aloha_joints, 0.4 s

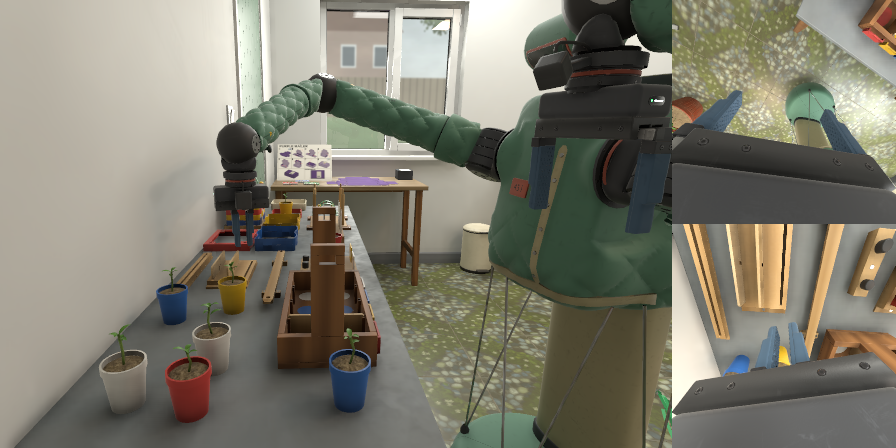R joints 116 36 -120 102 -72 73 -35, 787 -151 110, 0 0 -100, -100 -4 0, 15. L joints 110 82 -82 135 -68 107 -123, 472 398 270, 0 0 -100, 0 -100 0, 110. Torso joints 530. Base. Camera 850 718 351, -29 -93 -23, -95 30 1
[1.921, 1.429, -1.436, 2.358, -1.190, 1.866, -2.152, 1.00, 2.019, 0.635, -2.096, 1.772, -1.258, 1.266, -0.620, 0.13, 0.530, 0.000, 0.000, 0.000]

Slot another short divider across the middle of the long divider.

[1.921, 1.429, -1.436, 2.357, -1.190, 1.866, -2.152, 1.00, 2.008, 0.685, -2.134, 1.731, -1.278, 1.250, -0.455, 0.13, 0.530, 0.000, 0.000, 0.000]
